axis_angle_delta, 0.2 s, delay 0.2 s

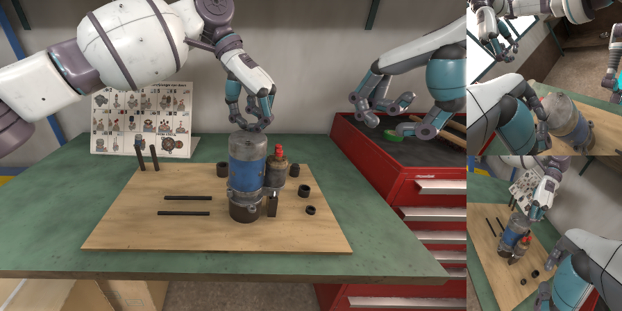R 568 -241 298, 0 0 -100, 85 53 0, 12, tips 24 36 134, 26 81 136, 9 54 93. L 700 -25 240, 1 1 -100, 56 83 1, 0, tips 24 -45 133, 28 -69 135, 9 -56 79. Base. Camera 256 1 437, 86 2 -52, 2 -100 0

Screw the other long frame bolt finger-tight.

right position: 0.0 0.0 0.0; gripper: 1.2; thumb: 0.0 0.0 0.0; index: 0.0 0.0 0.0; middle: 0.0 0.0 0.0
left position: 0.1 0.1 -0.1; rotation: -0.01 -0.01 1.00 33.0; gripper: 0.2; thumb: 0.0 0.4 0.0; index: -0.1 -0.4 0.0; middle: 0.0 0.1 0.1
base: 0.0 0.0 0.0
